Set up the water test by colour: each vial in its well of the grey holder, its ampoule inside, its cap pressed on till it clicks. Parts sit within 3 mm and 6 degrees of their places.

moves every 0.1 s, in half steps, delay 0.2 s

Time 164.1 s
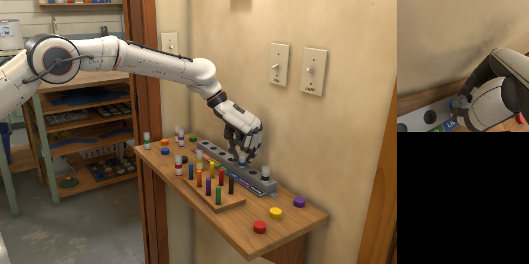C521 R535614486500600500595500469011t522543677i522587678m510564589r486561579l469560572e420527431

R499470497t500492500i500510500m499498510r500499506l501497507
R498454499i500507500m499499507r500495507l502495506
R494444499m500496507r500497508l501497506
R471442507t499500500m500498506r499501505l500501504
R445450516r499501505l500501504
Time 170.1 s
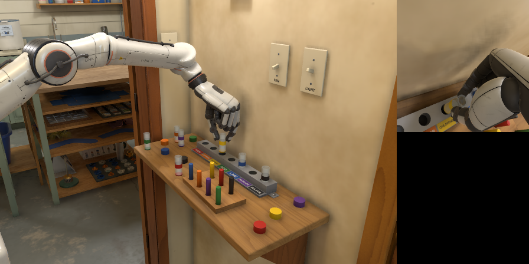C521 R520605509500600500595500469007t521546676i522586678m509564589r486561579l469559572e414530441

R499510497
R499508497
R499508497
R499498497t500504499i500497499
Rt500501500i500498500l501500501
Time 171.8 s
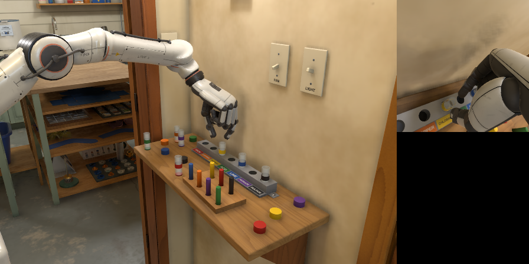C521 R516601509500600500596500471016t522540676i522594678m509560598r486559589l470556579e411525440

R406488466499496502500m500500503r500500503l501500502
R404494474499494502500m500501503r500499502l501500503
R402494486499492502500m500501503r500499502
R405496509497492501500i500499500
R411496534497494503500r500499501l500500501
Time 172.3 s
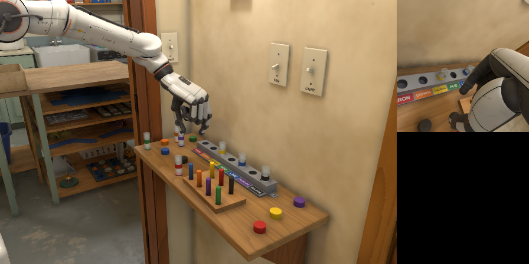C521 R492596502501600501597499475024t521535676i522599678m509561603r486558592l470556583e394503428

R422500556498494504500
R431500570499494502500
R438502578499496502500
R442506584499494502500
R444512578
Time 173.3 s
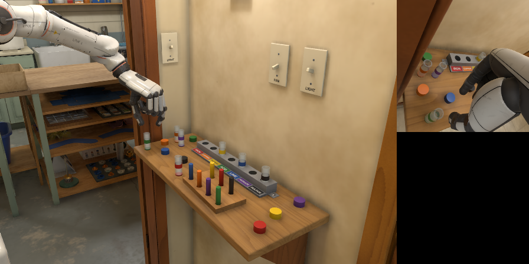C521 R454600534501600499599499485024t521535676i522598678m509561605r486557594l470555585e382508442

R496512498
hold
hold
hold
R501510498
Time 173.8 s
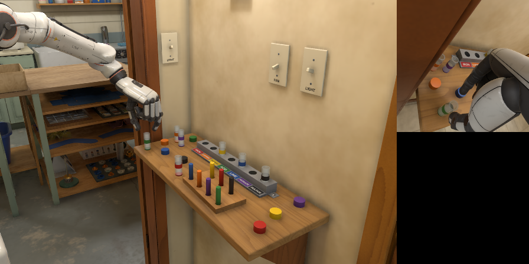C521 R451606537500600499599500487024t521535676i522598678m509561605r486557594l470555585e381510445

R499524497
R499534497
R499534497
R499526497
R499514497
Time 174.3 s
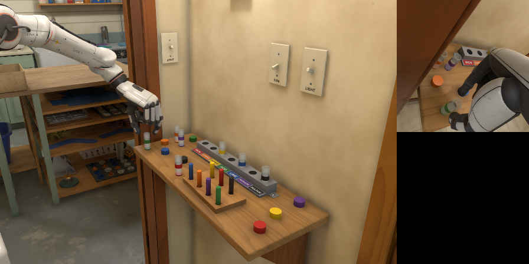C521 R451610537500600499599500487024t521535676i522598678m509561605r486557594l470555585e382511446

R499504497502500501500
hold
hold
Rt500502500i500498500
Rt500504500i500496500
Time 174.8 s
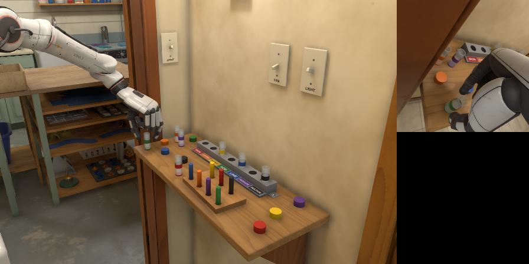C521 R450615537500600500599500487024t521535676i522598678m509561605r486557594l470555585e382512447

hold
Rt500503500i499496500
Rt500503500i499496500
Ri500495500
Rt500503500i501495500
Rt500503500i501495500
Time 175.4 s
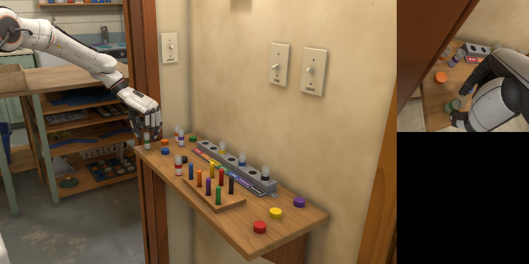C521 R450615537500600500599500487017t521539676i521594678m509561605r486557594l470555585e382512447

Rt500503500i500495500
Rt500503500i500495500
Rt500503500i500495500
Rt500501500i500498499
Rt500504499i501495498m500500498r500500498l500500498
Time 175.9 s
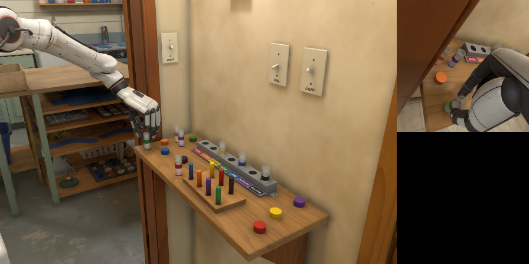C521 R450615537500600500599500487010t522543676i522587678m509562605r486557594l470555585e382512447

Rt501509498i502491497m500499495r500500496l501501496
R502496496t501511497i502490497r500500496
R502484496t501511497i501490497m500500495r500500496l501501496
R505470493m500500495r500500496l501501496
R522456475500502500500i501490497r500500496
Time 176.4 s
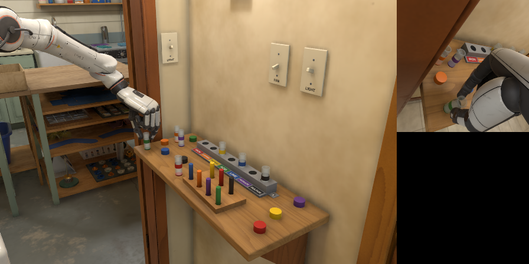C521 R450615537500600500599500487008t522544676i523584678m509561602r486557591l470556582e382512447

R542450453500504500500m500500496r500501496l500501497
R555456432500504500500m500500496r500501496l500501497
R556470420500504500500
R558480412500504500500m500500496r500501496l500501497
R558486410500504500500
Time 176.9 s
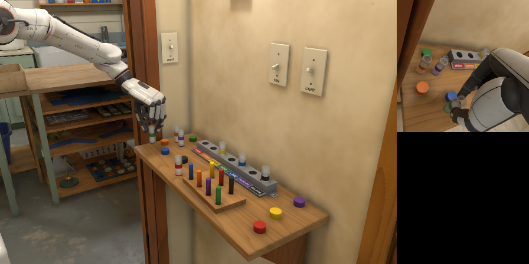C521 R459605528500600500599500485007t522544676i522584678m509562595r486558584l470558576e384507439

R559490412500506500500m500501497r499502498l500501498
R563490414498506499500
R573488422498506499500m500502498r499502499
R582488435498506499500
R594488458498508499500
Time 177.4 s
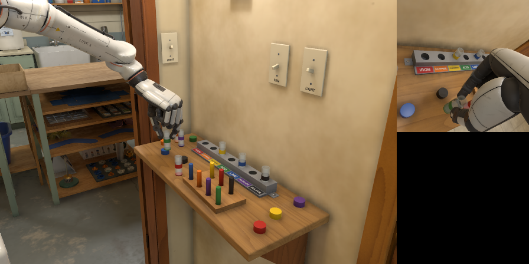C521 R473602507499600500598501481008t522544676i522584678m510562591r486559581l469559573e387499427

R599490482501508498500
R602490500501506498500
R604490512499506497500
R601494517499506497500
R598500516501506498500
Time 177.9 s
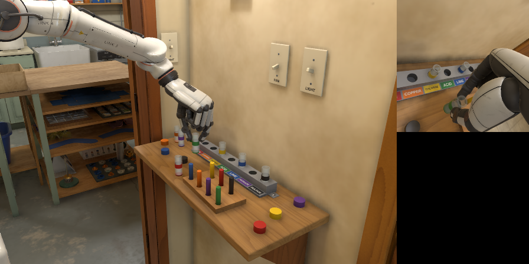C521 R501599496499600500597501475008t522544676i522585678m510564589r486560580l469559573e399505427

R585512506502504496500
R567522496502504496500
R539524495
R514520497
R502510501
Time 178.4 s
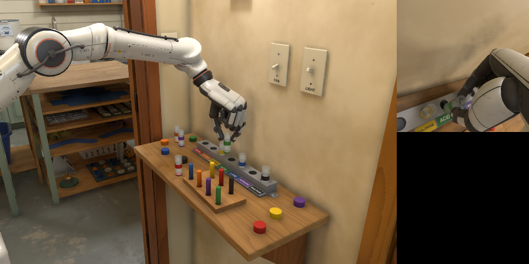C521 R525601498499600499595501470008t522544676i522585678m510564589r486560580l469559573e415525435

hold
hold
hold
hold
hold
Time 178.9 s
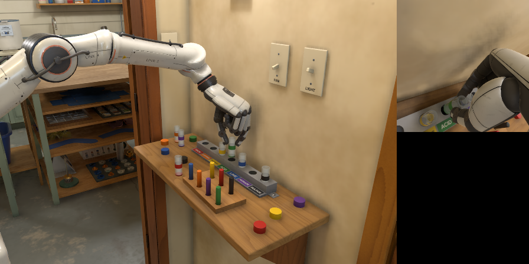C521 R528604497500600500595500470008t522544676i522585678m510564589r486560580l469559573e417527436

R498500499
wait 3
R499500497
R499504497
R500508496
R500510496
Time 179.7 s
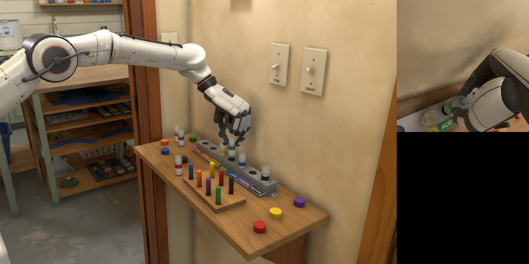C521 R528605498500600500595500470008t522544676i522585678m510564589r486560580l469559573e416527436

R499510497
R501508498
R501508498
R499508497
R496510498
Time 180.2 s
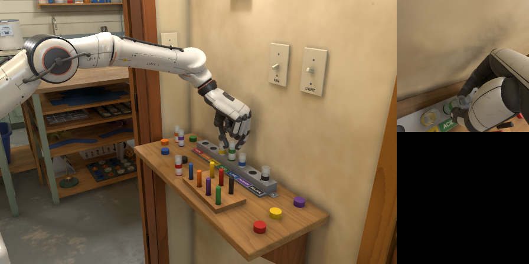C521 R528608497500600500595500470008t522544676i522585678m510564589r486560580l469559573e417528436

R498508499
R498510499
R499510497
R499510497
R499508497
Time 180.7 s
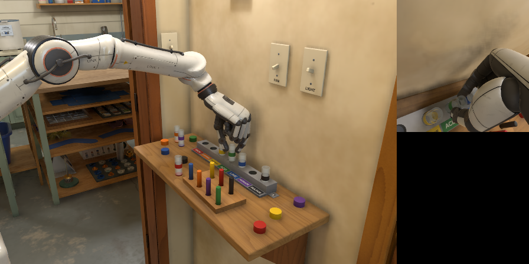C521 R528610497500600500595500470008t522544676i522585678m510564589r486560580l469559573e417528436

R499508497
R498508499
R498506499
hold
hold
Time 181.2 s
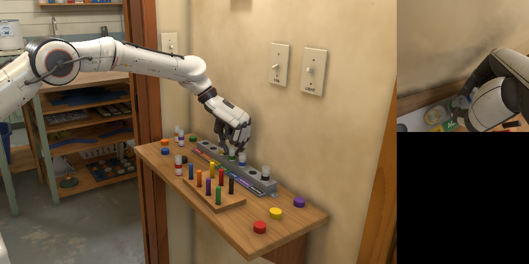C521 R528613497500600500595500470008t522545676i522585678m510564589r486560580l469559573e417529436

R499504497t501505499i501495499
Rt500500501i500499500
Rt500499500i500501500
Rt500499500i500502500
R498498499t500498499i499502499
R498490499t500497500i499503500
R498482499t500492500i499510500m500499506r500499502l501498503
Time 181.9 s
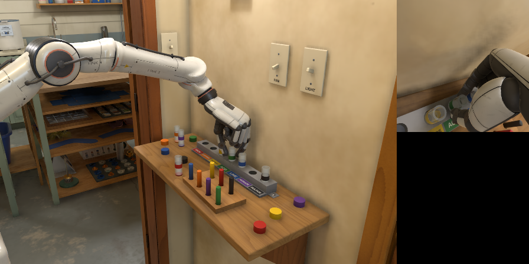C521 R528614497500600500595500470011t521543676i522587678m510564589r486560580l469559573e418529436

R499472497i499510500r500497509l501496505
R499458497t500496500m499498511l501497508
R494446498t500499500i500503500m499500506r500499505l500499505
R473446491m499501505r500500503l501500503
R450450485m500500503r500500503l501500502
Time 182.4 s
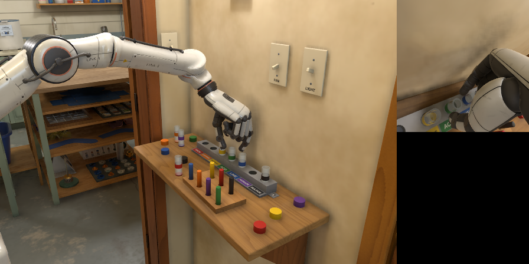C521 R528607497500600500595500470023t521535676i521598678m509562598r486557588l469555579e417528436

R424462480m500500503l501500502
R410478477m500500503r500500503l500500503
R403492473m500500503r500500503
R403500473m500500503
R403510473l501500501
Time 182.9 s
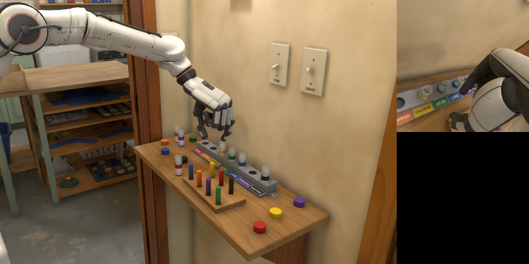C521 R510597493501600501595499470024t521535676i521598678m509562603r486557592l469555583e405511429

R406516475
R424526478
R444532484
R467530490
R487520494
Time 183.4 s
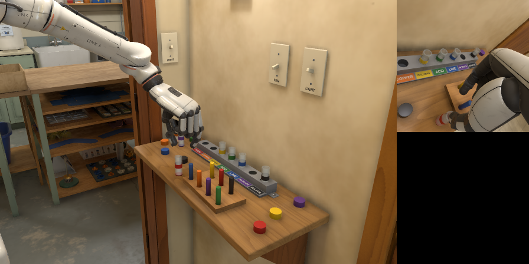C521 R487602487501600500595499470024t521535676i521598678m509562605r486557594l470555584e390498421

R495510496
hold
hold
hold
hold
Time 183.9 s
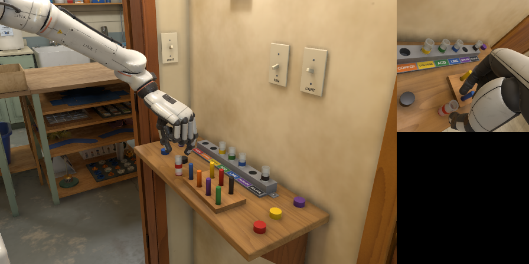C521 R483606487500600500595500470024t521535676i521598678m509562605r486557594l470555585e389497421

hold
hold
R502500496
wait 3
R498510499
R498522499
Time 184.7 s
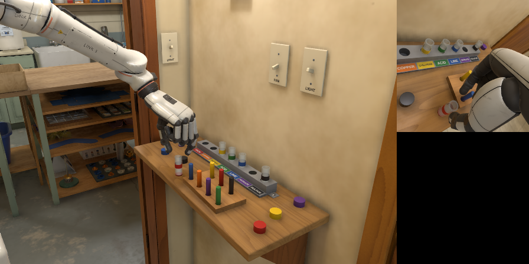C521 R484606486500600500595500470024t521535676i521598678m509562605r486557594l470555585e389497421

R498532499
R499534497
R499528497
R499516497
R499506497
